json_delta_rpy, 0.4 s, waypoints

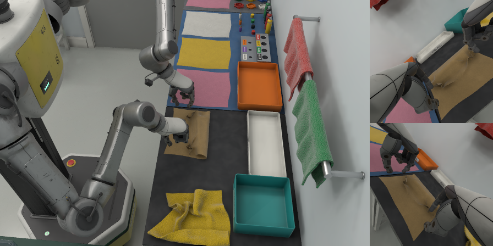R 519 -35 58, 2 1 -100, 93 36 3, 17, tips 15 28 134, 17 74 135, 7 47 81, -11 44 71. L 529 149 57, 2 0 -100, -99 13 -2, 17, tips 15 -28 134, 16 -74 135, 7 -47 80, -10 -43 71. Base. Camera 608 -766 1036, -5 64 -77, 100 7 0

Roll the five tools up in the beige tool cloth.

{"right": {"position": {"x": -8.3, "y": -1.5, "z": -5.3}, "rotation": {"roll": -0.5, "pitch": 0.0, "yaw": -15.5}, "thumb": {"thumb_x": -0.2, "thumb_y": 0.1, "thumb_z": 0.0}, "index": {"index_x": -0.1, "index_y": -0.2, "index_z": 0.0}, "middle": {"middle_x": 0.0, "middle_y": 0.0, "middle_z": 0.1}, "ring": {"ring_x": 0.0, "ring_y": 0.0, "ring_z": 0.1}}, "left": {"position": {"x": -8.5, "y": 3.0, "z": -5.0}, "rotation": {"roll": 0.0, "pitch": 0.1, "yaw": 0.5}, "thumb": {"thumb_x": -0.3, "thumb_y": 0.1, "thumb_z": 0.0}, "index": {"index_x": -0.1, "index_y": -0.2, "index_z": 0.0}, "middle": {"middle_x": -0.1, "middle_y": -0.1, "middle_z": 0.0}, "ring": {"ring_x": 0.0, "ring_y": -0.2, "ring_z": -0.3}}, "base": {"forward": 0.0, "left": -0.1, "turn_left": 0.0}}
